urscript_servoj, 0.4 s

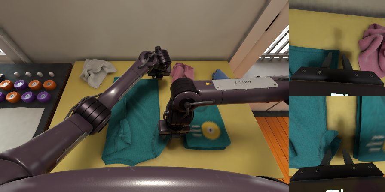R joints 78 37 -102 124 -80 -19 173, 317 -109 829, 0 0 -100, 7 -100 0, 36. L joints 50 -11 -40 47 -31 -72 70, 653 -73 830, 38 1 -92, 0 -100 0, 32. Torso joints 720. Base. Head 0 56. Camera 128 -2 1418, 55 0 -83, 0 -100 0
servoj([1.3665, 0.6412, -1.7737, 2.1686, -1.3920, -0.3241, 3.0202]) # right
rq_move(172) # right
servoj([0.8648, -0.1890, -0.6975, 0.8201, -0.5456, -1.2593, 1.2294]) # left
rq_move(181) # left
set_torso([0.720])
set_base([0.000, 0.000, 0.0000])
set_head([-0.0004, 0.9784])

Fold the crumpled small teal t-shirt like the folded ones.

servoj([1.3427, 0.6343, -1.8244, 2.1344, -1.3332, -0.3710, 2.9911]) # right
servoj([0.8706, -0.1977, -0.7300, 0.7542, -0.5079, -1.2000, 1.2130]) # left
set_base([0.000, 0.000, -0.0005])
